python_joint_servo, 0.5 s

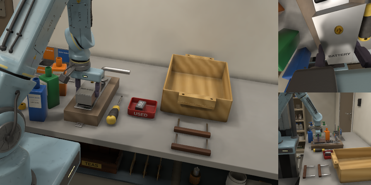R joints -69 34 21 119 -32 36 7, 97 434 88, -1 0 -100, 100 1 -1, 55. Torso joints 511. Camera 439 -476 632, -13 86 -49, 98 19 9
arm.servo_j([-1.197, 0.588, 0.371, 2.086, -0.552, 0.621, 0.118])
arm.gripper.move(0.055)
torso.move(0.511)

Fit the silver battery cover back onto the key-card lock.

arm.servo_j([-1.201, 0.592, 0.367, 2.086, -0.555, 0.615, 0.124])
arm.gripper.move(0.046)
